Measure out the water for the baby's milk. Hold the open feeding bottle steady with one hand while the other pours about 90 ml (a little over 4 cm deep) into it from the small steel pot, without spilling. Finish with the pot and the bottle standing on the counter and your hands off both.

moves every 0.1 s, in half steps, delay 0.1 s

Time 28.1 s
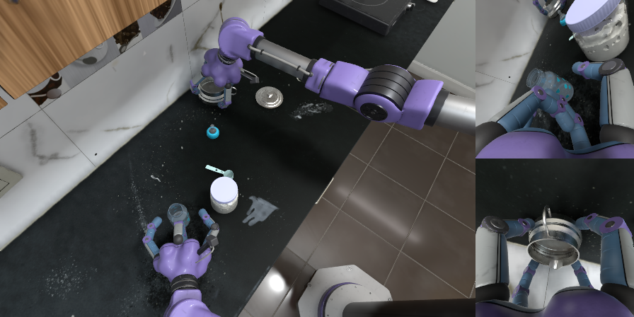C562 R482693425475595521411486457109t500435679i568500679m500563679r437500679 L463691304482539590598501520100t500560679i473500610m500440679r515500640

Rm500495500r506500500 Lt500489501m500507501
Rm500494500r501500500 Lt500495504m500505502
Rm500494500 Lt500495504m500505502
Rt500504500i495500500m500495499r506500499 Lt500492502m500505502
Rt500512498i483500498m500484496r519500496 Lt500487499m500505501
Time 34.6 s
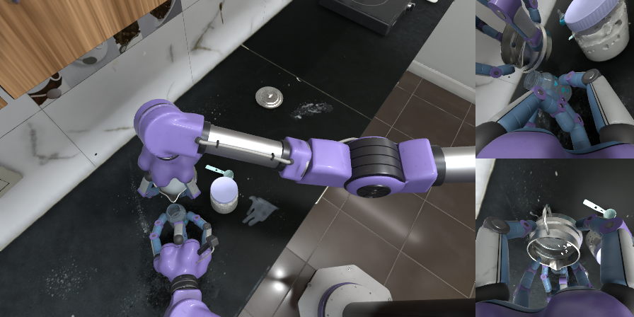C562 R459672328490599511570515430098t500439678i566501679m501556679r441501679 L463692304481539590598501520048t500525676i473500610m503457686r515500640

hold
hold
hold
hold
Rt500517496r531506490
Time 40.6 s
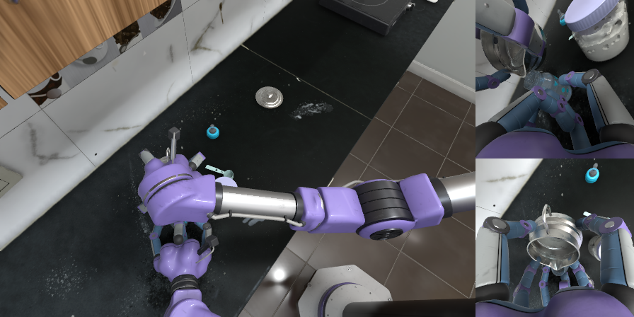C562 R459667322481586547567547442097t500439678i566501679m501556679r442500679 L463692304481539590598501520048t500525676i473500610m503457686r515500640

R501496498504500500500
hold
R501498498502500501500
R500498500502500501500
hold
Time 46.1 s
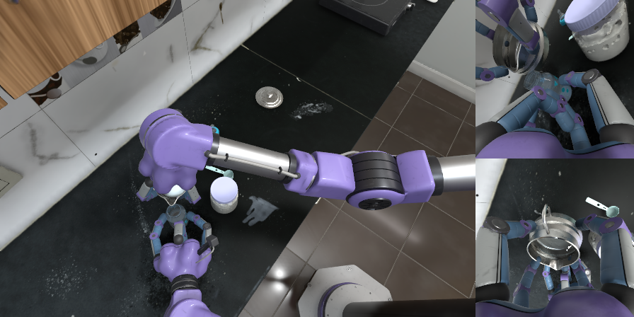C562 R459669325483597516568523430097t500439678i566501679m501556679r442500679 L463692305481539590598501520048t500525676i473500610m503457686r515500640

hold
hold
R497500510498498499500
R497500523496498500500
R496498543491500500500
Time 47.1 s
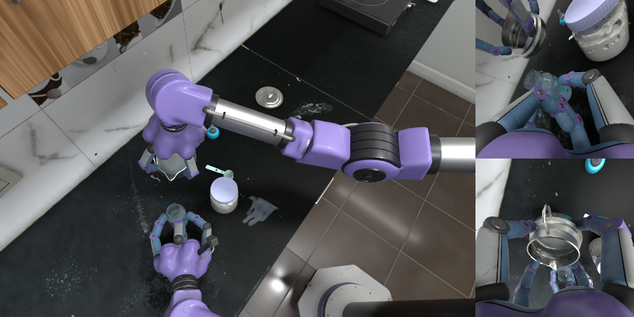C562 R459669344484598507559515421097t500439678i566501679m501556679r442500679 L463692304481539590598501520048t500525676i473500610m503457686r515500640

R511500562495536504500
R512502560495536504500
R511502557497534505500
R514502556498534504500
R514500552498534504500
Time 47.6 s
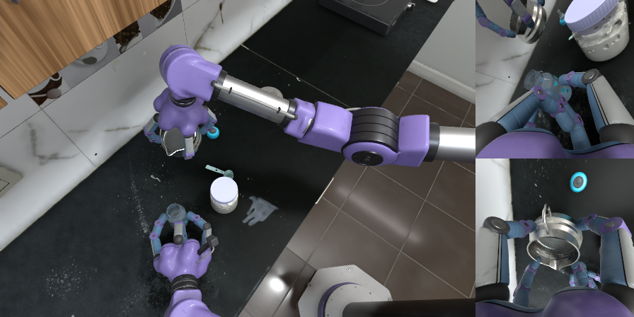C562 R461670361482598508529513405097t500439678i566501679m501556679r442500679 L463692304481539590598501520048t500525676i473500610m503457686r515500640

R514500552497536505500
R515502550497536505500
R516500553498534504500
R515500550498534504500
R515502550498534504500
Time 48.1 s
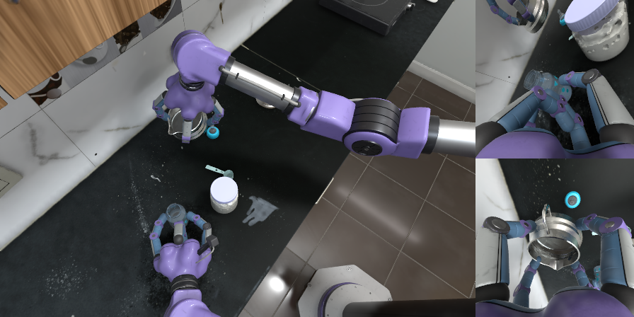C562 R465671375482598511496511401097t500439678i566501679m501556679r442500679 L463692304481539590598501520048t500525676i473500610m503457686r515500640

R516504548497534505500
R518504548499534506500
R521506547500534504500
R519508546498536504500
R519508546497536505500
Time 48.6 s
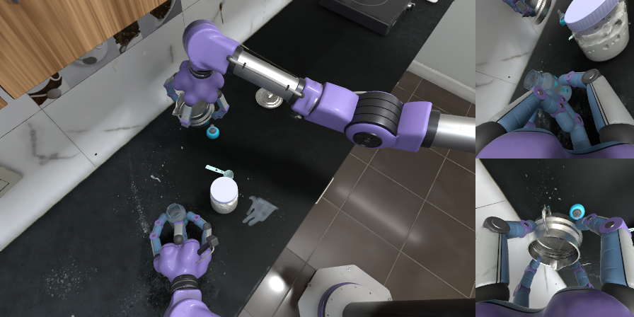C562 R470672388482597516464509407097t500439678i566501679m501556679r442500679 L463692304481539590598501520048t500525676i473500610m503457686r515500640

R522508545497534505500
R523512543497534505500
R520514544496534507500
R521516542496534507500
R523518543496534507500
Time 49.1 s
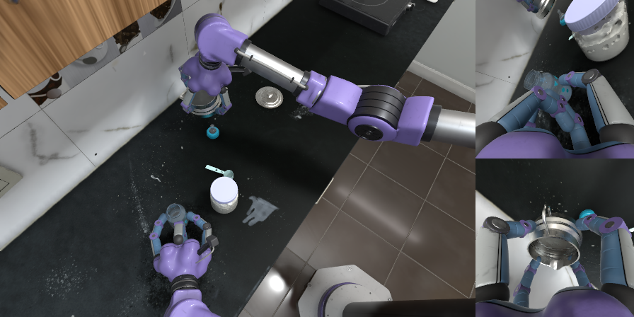C562 R475675400482597518436503423097t500439678i566500679m501556679r442500679 L463692304481539590598501520048t500525676i473500610m503457686r515500640

R521520542496534507500i466500491
R522520545499534506500
R522522545499534506500
R522526545496534507500
R520526544497534510500
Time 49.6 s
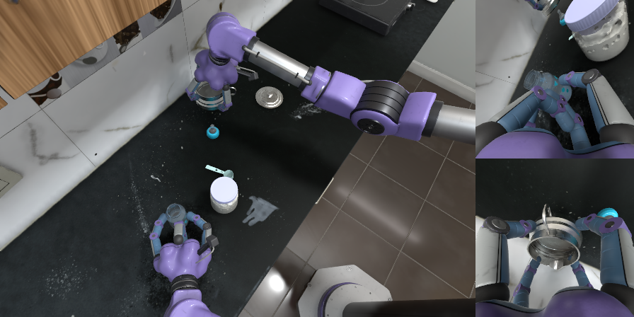C562 R480681411483596521416497445097t500439678i566501679m501556679r442500679 L463692304481539590598501520048t500525676i473500610m503457686r515500640

R518526543497532510500
R514528539498526508500
R510530532499520506500
R505528516500512504500
R502522505
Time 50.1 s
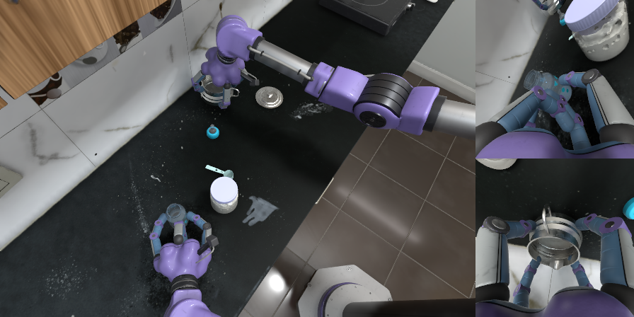C562 R485689422481595523405489470097t500439678i566501679m501556679r442500679 L463692304481539590598501520048t500525676i473500610m503457686r515500640

R500514500
R499510497
hold
hold
hold
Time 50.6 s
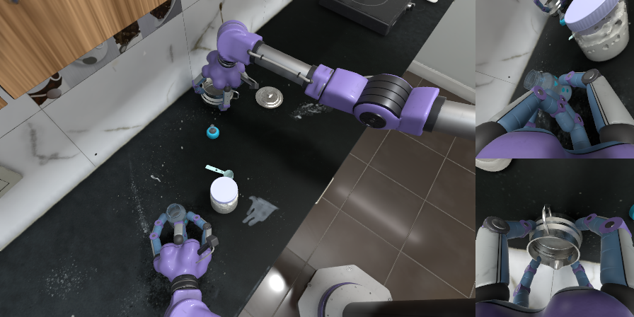C562 R485692422481595524405488471097t500439678i566501679m501556679r442500679 L463692304481539590598501520048t500525676i473500610m503457686r515500640

Lt500507498m500490501
Lt500509500m499495499
R500502500 Lt500509500m498495499
R500502500500500500500 Lt500509500m498495499
Lt500509500m499495499
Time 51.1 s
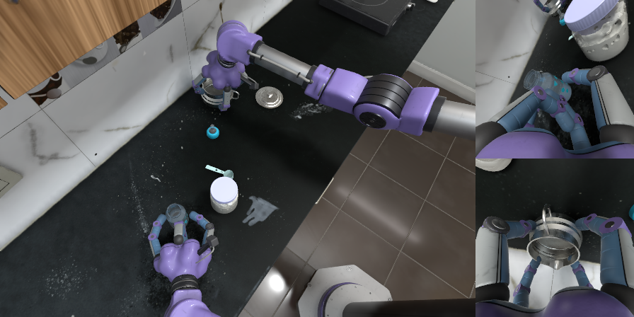C562 R485692422481595524405489471097t500439678i566501679m501556679r442500679 L463692304481539590598501520063t500534676i473500610m501451685r515500640

Lt500510501m499495499
Lt500512501m500495499
Lt500513501m500495499
Lt500514501m500495498
Lt500516501m500495498
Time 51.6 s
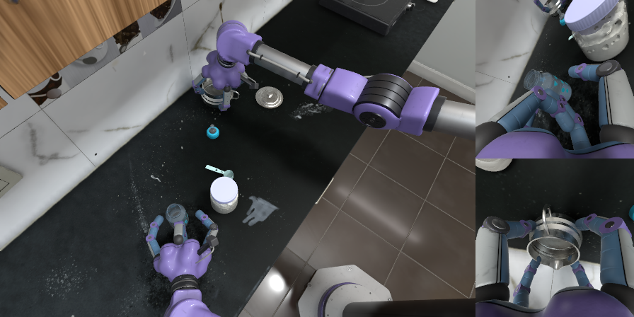C562 R485692422482595524405489471097t500439678i566501679m501556679r442500679 L463692304481539590598501520089t500552677i473500610m500444684r515500640

Lt500514501m500495498
Lt500510501m500495498
R500498500500500500500 Lt500505501m500495498
Lm500495498
Lm500494499
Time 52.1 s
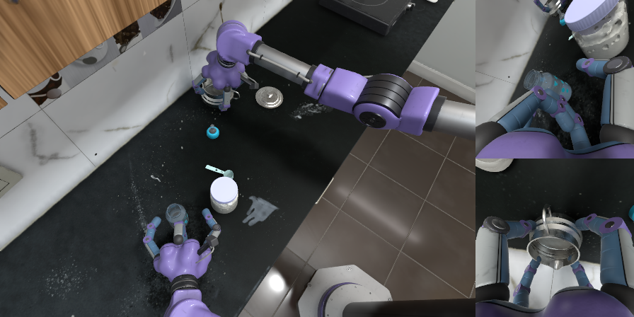C562 R485692422482595524405489471097t500439678i566501679m501556679r442500679 L463692304481539590598501520113t500570679i473500610m500437680r515500640

Lm500494499
R500498500500500500500
hold
hold
hold
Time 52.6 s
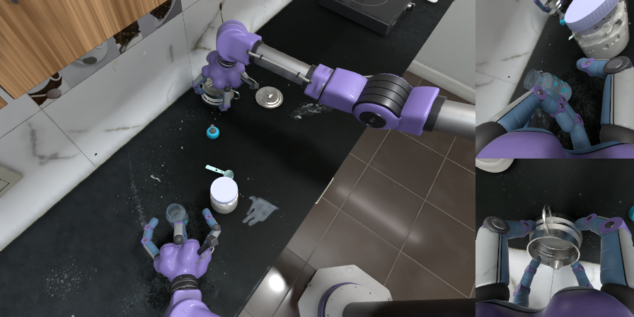C562 R485692422482595524405489471097t500439678i566501679m501556679r442500679 L463692304481539590598501520120t500570679i473500610m500430679r515500640

Rt500520495i468500492m498469490r532500490
R499502502499500502500t500510498i484500497m499485496r516500496 L504496493
Rt500499500i501500500m500500501r500500501 L506490483
Rt500498500i502500500m500502500r498500500 L512482468
Rt500496500i504500500m500504500r496500500 L515472454
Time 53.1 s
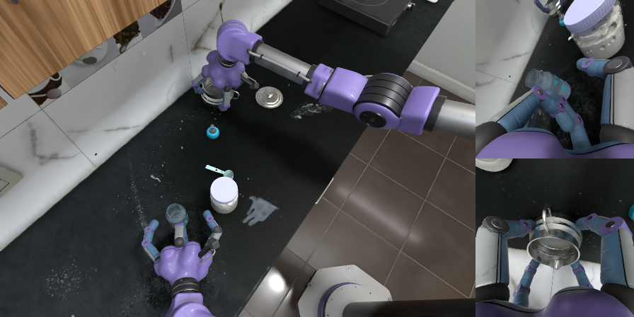C562 R485692422481595524405489471100t500437678i568501679m501557679r440500680 L464690302481539590598501520120t500570679i473500610m500430679r515500640

Rt500489500i511500500m500516499r485500499 L516464443
Rt500474500i523500500m499530499r474500499 L514456442
R500492500501500503500t500482500i516499500m499524500r479500499 L512456446
R501480498i505499499m499512500r489500499 L508458453
R503464499503500504500 L505470464
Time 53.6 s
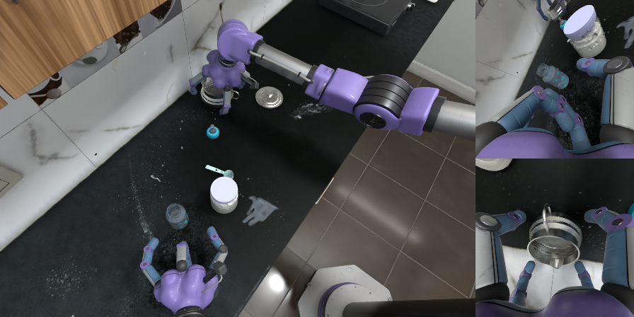C562 R485691422480595524405488471150t500414678i587500679m500584679r416500679 L468680287481540590598501521120t500570679i473500610m500430679r515500640

R503446499503500504500t500501500i498500500 L504482479
R506434496504500506500 L503492490
R507426495505500507500
R510430494505500507500
R507438495505500507500
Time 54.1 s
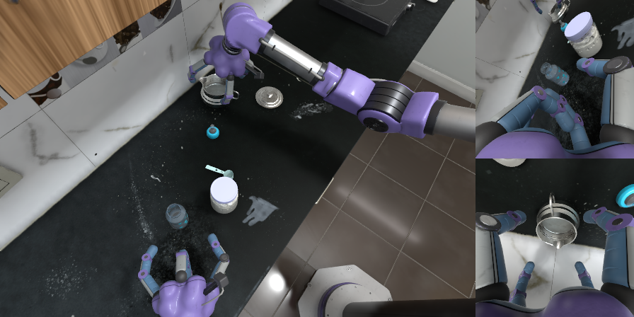C562 R486675421475593528406484470150t500415678i585500679m500585679r415500679 L469676283481539590598500520120t500570679i473500610m500430679r515500640

R506456496504500506500
R504472497
R503490499500500500500
R500496500
hold
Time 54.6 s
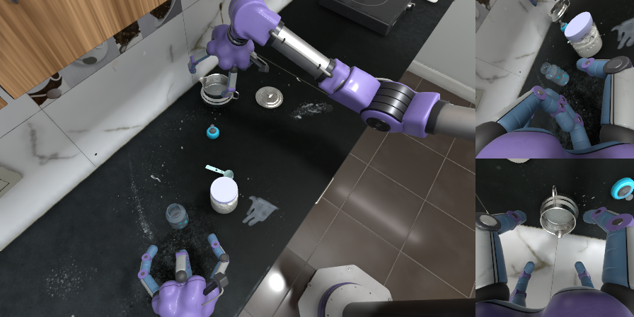C562 R487667421472591530406481470150t500415678i585500679m500585679r415500679 L468676283482539590598501520120t500570679i473500610m500430679r515500640

hold
hold
hold
hold
hold
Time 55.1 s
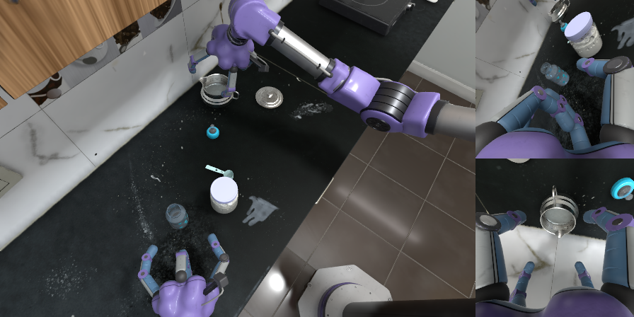C562 R487666421472591530406481470150t500415678i585500679m500585679r415500679 L468676283482539590598501520120t500570679i473500610m500430679r515500640

hold
hold
hold
hold
hold
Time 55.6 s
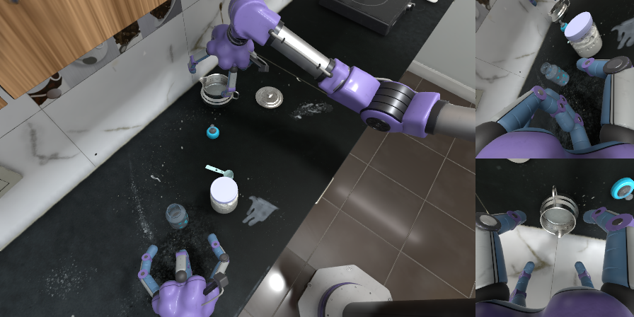C562 R487666421472591530406481470150t500415678i585500679m500585679r415500679 L468676283482539590598501520120t500570679i473500610m500430679r515500640

hold
hold
hold
hold
hold
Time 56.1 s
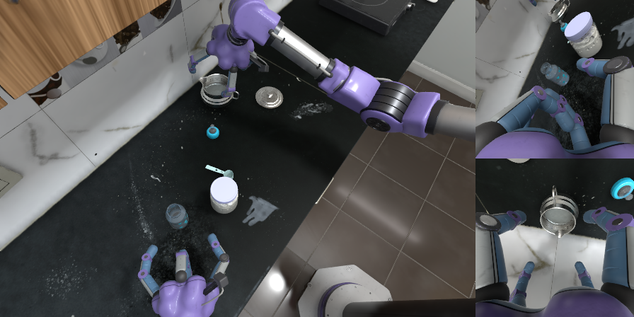C562 R487666421472591530406481470150t500415678i585500679m500585679r415500679 L468676283482539590598501520120t500570679i473500610m500430679r515500640

done
